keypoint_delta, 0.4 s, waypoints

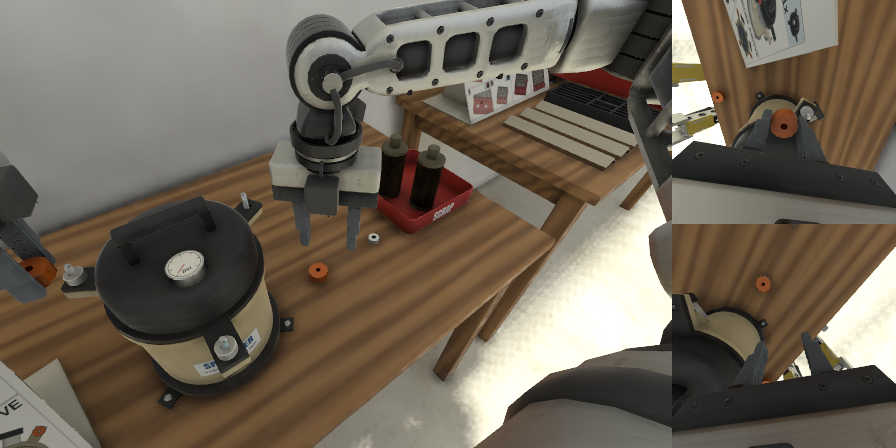R -10 306 286, 0 100 -1, 99 0 -12, 48. L -310 273 203, 0 100 -1, -37 1 93, 34. Base. Camera 507, 0 70 71, 100 0 0

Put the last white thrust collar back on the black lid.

R545562588499501502499501502 L489511541508500466489501532 B500500500
